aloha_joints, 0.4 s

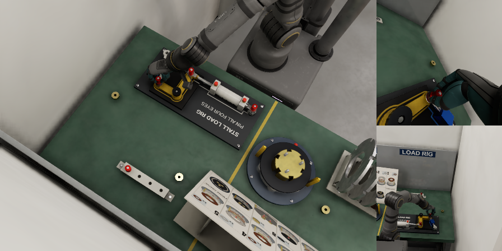R joints 28 4 -2 125 -50 29 75, 384 -252 65, -3 -2 -100, 42 -91 1, 8, tips 13 30 104, 17 51 106, 3 49 105. Torso joints 522. Base. Camera 790 63 1066, -30 -14 -94, -53 85 4
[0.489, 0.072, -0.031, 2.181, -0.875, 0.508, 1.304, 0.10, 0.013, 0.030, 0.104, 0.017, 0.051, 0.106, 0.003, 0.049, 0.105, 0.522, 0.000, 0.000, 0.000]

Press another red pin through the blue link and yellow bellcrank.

[0.484, 0.100, -0.037, 2.190, -0.924, 0.485, 1.361, 0.00, 0.015, 0.045, 0.098, 0.017, 0.039, 0.101, 0.004, 0.045, 0.103, 0.522, 0.000, 0.000, 0.000]
